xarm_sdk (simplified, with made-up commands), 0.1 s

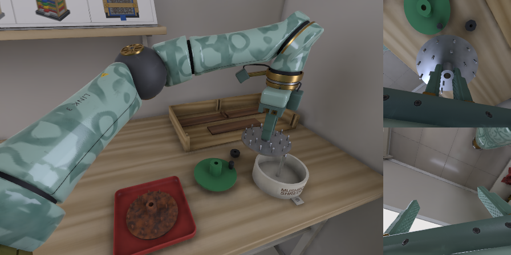R 207 -580 1108, 0 0 -100, 0 100 0, 110. L 595 124 1040, 0 0 -100, 100 4 0, 20. Base. Head 37 33. Camera 181 53 1295, 67 50 -54, 60 -80 0
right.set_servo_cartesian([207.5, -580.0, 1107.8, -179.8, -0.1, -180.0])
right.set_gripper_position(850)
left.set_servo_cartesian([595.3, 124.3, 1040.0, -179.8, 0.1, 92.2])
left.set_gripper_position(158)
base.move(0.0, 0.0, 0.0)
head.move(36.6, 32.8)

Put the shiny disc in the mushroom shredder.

right.set_servo_cartesian([207.3, -580.0, 1107.7, -179.9, 0.0, -180.0])
left.set_servo_cartesian([614.0, 87.0, 1036.0, -180.2, 0.2, 92.1])
left.set_gripper_position(1)
base.move(0.0, -0.1, 0.0)
